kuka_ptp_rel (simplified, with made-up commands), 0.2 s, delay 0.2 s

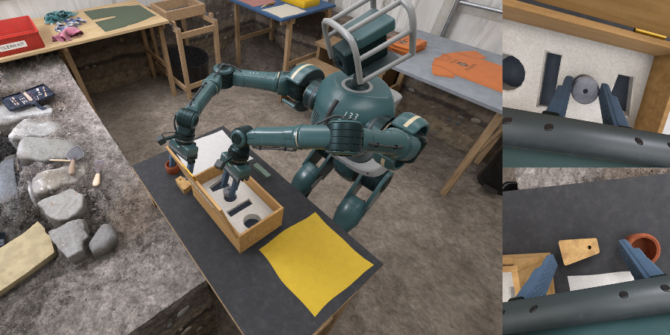R joints 95 51 -96 87 84 -70 29, 587 -290 76, 34 5 -94, 14 -99 0, 90. L joints 117 -7 -120 78 -74 61 -102, 507 -90 93, 33 -2 -94, -2 -100 1, 38. Torso joints 267. Base. Camera 837 462 837, -43 -56 -71, -79 62 0

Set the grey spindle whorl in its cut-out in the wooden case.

L: PTP_REL {A1 -0.54, A2 -0.40, A3 -0.97, A4 0.71, A5 -1.32, A6 -1.14, A7 1.48}
L: GRIP(28.6)
